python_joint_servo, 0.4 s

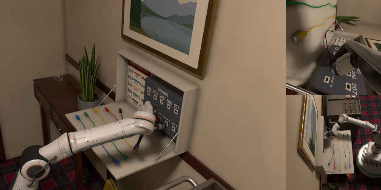R joints -3 14 65 36 81 -159, 724 231 104, 79 33 -51, -37 93 3, 3, tips 22 47 177, 23 78 178, 9 64 88, -15 61 78, -32 60 71. Torso joints 189. Base. Camera 298 -845 821, 27 86 -44, 96 -26 7
arm.servo_j([-0.049, 0.246, 1.129, 0.634, 1.413, -2.773])
arm.gripper.move(0.003)
arm.move_thumb(0.022, 0.047, 0.177)
arm.move_index(0.023, 0.078, 0.178)
arm.move_middle(0.009, 0.064, 0.088)
arm.move_ring(-0.015, 0.061, 0.078)
arm.move_little(-0.032, 0.060, 0.071)
torso.move(0.189)
base.move(0.000, 0.000, 0.000)

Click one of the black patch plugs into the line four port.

arm.servo_j([-0.054, 0.258, 1.113, 0.632, 1.411, -2.766])
arm.gripper.move(0.000)
arm.move_thumb(0.025, 0.063, 0.172)
arm.move_index(0.025, 0.063, 0.173)
arm.move_middle(0.009, 0.064, 0.089)
arm.move_ring(-0.015, 0.061, 0.079)
arm.move_little(-0.031, 0.060, 0.072)
